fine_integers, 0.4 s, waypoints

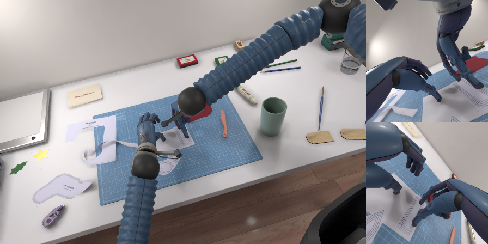R 749 170 28, -1 0 -100, 99 -16 -2, 22, tips 14 1 143, 23 52 142, 5 24 84, -9 23 72. L 779 250 39, 50 -49 -71, -77 12 -62, 55, tips 15 -6 144, 23 -76 142, 6 -77 142, -10 -77 137. Camera 102 472 850, 60 -29 -74, -52 -85 -9
74860,16995,2799,-23874,-20216,131,2202,1377,86,14276,2268,5197,14213,462,2379,8400,-853,2339,7167,77860,24966,3947,-16652,22540,-11332,5513,1508,-617,14367,2296,-7599,14202,586,-7660,14192,-1036,-7709,13748

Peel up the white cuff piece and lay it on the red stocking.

74827,16970,1732,-23961,-20114,154,2164,1327,-40,14219,2263,5180,14205,471,2397,8256,-872,2285,7112,77985,24853,3553,-16597,22467,-11429,5597,1395,-493,14368,2294,-7614,14203,585,-7689,14194,-1039,-7693,13745
